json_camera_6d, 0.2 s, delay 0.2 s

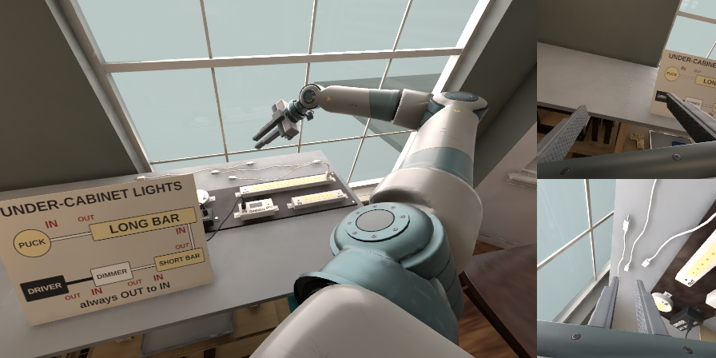R -41 -141 772, -69 43 58, 24 89 -38, 26. L -616 345 53, -23 -32 92, 88 -47 6, 128. Base. Head -50 41. Camera 571, 0 -76 -65
{"right": {"position": [-0.041, -0.141, 0.772], "rotation": [0.681, 0.128, 0.721, 0.237, 0.893, -0.382], "gripper": 0.026}, "left": {"position": [-0.616, 0.345, 0.053], "rotation": [-0.412, -0.821, -0.396, 0.881, -0.470, 0.059], "gripper": 0.128}, "base": [0.000, 0.000, 0.000], "head": [-0.877, 0.711]}

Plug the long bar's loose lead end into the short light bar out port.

{"right": {"position": [-0.095, -0.074, 0.807], "rotation": [0.819, 0.444, 0.363, -0.041, 0.678, -0.734], "gripper": 0.026}, "left": {"position": [-0.615, 0.345, 0.053], "rotation": [-0.411, -0.821, -0.397, 0.881, -0.470, 0.058], "gripper": 0.128}, "base": [0.000, 0.000, 0.000], "head": [-0.876, 0.711]}
